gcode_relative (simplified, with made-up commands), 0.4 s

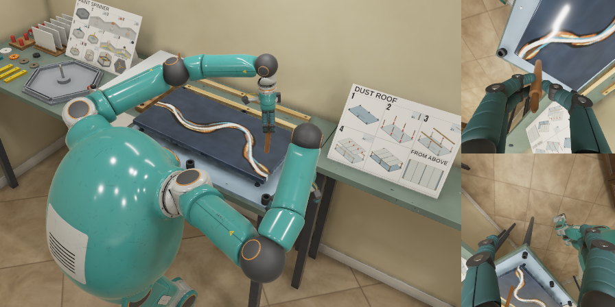R 215 -443 1135, 0 0 -100, -93 37 0, 126, tips 0 -75 146, 12 74 147, -12 74 147. L 498 -155 1094, 8 -10 -99, 79 61 0, 8, tips 0 13 144, 12 -12 146, -12 -13 146. Base. Camera -514 -808 2000, 59 48 -65, 65 -76 3

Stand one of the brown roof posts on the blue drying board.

T2 G91 G1 X0.0 Y0.0 Z0.0 A0.0 B0.0 C0.0 S0.0
M100 (base) -7.6 -22.7 -2.9
